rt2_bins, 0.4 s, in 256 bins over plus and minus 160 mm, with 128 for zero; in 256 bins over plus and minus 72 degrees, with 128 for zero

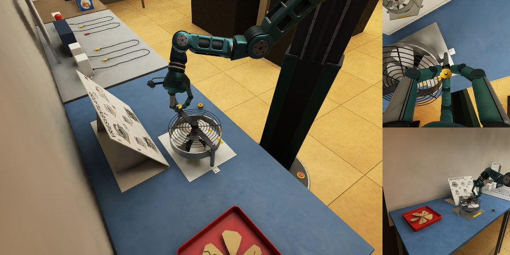R 414 -386 133, -1 0 -100, -98 -18 1, 19, tips 0 -19 152, 16 9 153, -15 9 153. Base. Camera 958 26 717, -58 -38 -72, -52 86 -4

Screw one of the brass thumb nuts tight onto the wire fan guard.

0 128 128 128 128 128 55 247 128 124 130 134 132 132 122 132 132 128 128 128
